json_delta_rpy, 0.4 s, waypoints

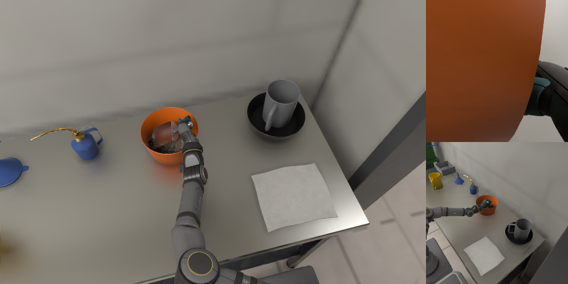R 698 138 123, 79 -49 -38, 60 45 66, 0, tips 31 68 70, 17 34 55, 5 35 56. Camera 75 217 963, 52 -13 -84, -24 -97 0

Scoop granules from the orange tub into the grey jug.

{"arm": {"position": {"x": -8.7, "y": -10.9, "z": -15.9}, "rotation": {"roll": 7.5, "pitch": 12.6, "yaw": -6.1}, "thumb": {"thumb_x": -1.4, "thumb_y": 2.1, "thumb_z": -2.4}, "index": {"index_x": 1.3, "index_y": -0.1, "index_z": -2.8}, "middle": {"middle_x": 0.0, "middle_y": 3.5, "middle_z": -2.5}}}
